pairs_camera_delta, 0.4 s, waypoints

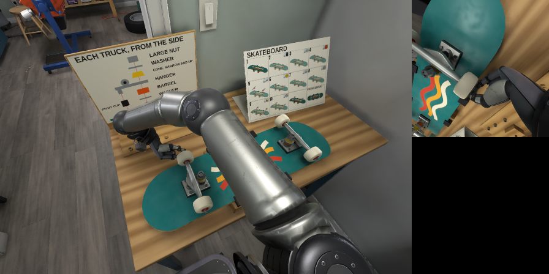R -83 54 634, 96 12 24, -25 68 69, 6, tips 13 25 104, 13 50 105, 6 38 52, -9 36 47. Base. Head -25 52. Camera 636, 0 -62 -79

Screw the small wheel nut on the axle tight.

position x=+1 y=-3 z=-1 rotation rx=-14.6 ry=-25.8 rz=+20.6 grip=+9 thumb thumb_x=+0 thumb_y=-5 thumb_z=+0 index index_x=-1 index_y=+8 index_z=+0 middle middle_x=-1 middle_y=-1 middle_z=+6 ring ring_x=+1 ring_y=-2 ring_z=+7 | base forward=+0 left=+0 turn_left=+0.0
